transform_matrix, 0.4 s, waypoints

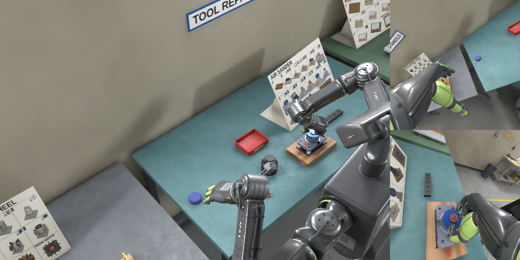R 392 -346 974, 17 -15 -98, -63 -77 1, 23, tips 17 19 106, 17 71 108, 6 43 74, -10 41 63, -21 39 59. L 291 341 1248, 0 0 -100, -100 0 0, 96, tips 15 12 123, 21 -106 124, 4 -106 125, -13 -107 122, -28 -104 102. Base. Camera -199 862 2266, 55 -47 -69, -72 -69 -10
right matrix: 0.755 -0.633 0.167 0.392 -0.617 -0.774 -0.145 -0.346 0.222 0.007 -0.975 0.974; gripper: 0.023; thumb: 0.017 0.019 0.106; index: 0.017 0.071 0.108; middle: 0.006 0.043 0.074; ring: -0.010 0.041 0.063; little: -0.021 0.039 0.059
left matrix: -0.001 -1.000 -0.003 0.291 -1.000 0.001 -0.001 0.341 0.001 0.003 -1.000 1.248; gripper: 0.096; thumb: 0.015 0.012 0.123; index: 0.021 -0.106 0.124; middle: 0.004 -0.106 0.125; ring: -0.013 -0.107 0.122; little: -0.028 -0.104 0.102
base: 0.000 0.000 0.000

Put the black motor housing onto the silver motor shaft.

right matrix: 0.754 -0.635 0.168 0.410 -0.618 -0.772 -0.146 -0.293 0.223 0.006 -0.975 0.996; gripper: 0.020; thumb: 0.017 0.022 0.106; middle: 0.006 0.044 0.073; ring: -0.010 0.041 0.066
left matrix: 0.000 -1.000 -0.002 0.291 -1.000 0.000 -0.001 0.342 0.001 0.002 -1.000 1.248
base: 0.000 0.000 -0.001
